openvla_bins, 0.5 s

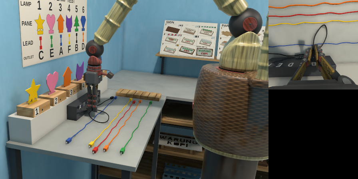R -194 83 1225, -6 96 28, -24 26 -94, 12. Base. Camera 471, 6 -96 -27

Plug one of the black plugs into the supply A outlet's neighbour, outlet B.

116 128 131 128 128 128 0 128 128 128
